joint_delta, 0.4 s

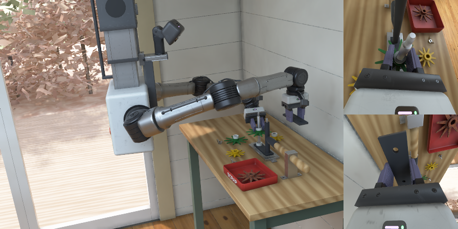R joints 113 22 -118 54 -62 89 -74, 678 -234 233, 0 0 -100, -98 -18 0, 39. L joints 82 31 -90 86 134 -40 119, 586 -1 114, 1 -88 -47, -100 -1 0, 31. Torso joints 532. Base. Camera 113 -1828 868, 4 94 -33, 99 -7 -10

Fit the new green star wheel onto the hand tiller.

R501499500498500501499490 L455492506481489507464469 B500500500
